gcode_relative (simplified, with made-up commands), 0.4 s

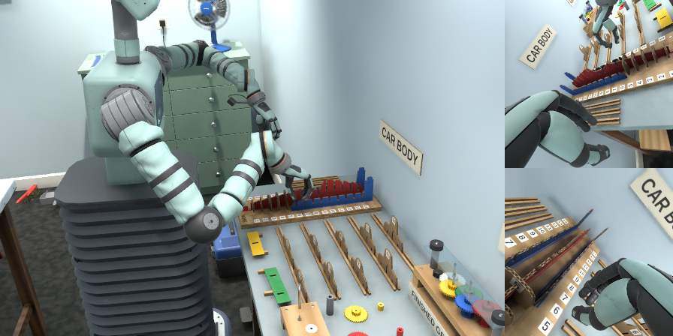R 461 -107 67, 1 0 -100, 100 8 1, 12, tips 13 27 104, 18 52 105, 3 52 105. L 408 193 137, 0 0 -100, -70 71 0, 30, tips 12 -18 105, 18 -60 106, 4 -61 105. Base. Camera 265 -1309 751, 5 90 -43, 100 -8 -5

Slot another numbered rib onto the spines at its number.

T1 G91 G1 X47.0 Y-84.2 Z-3.8 A0.0 B-0.4 C-0.1 S12.2
T2 G91 G1 X0.0 Y-0.4 Z0.1 A0.0 B0.0 C0.0 S30.0
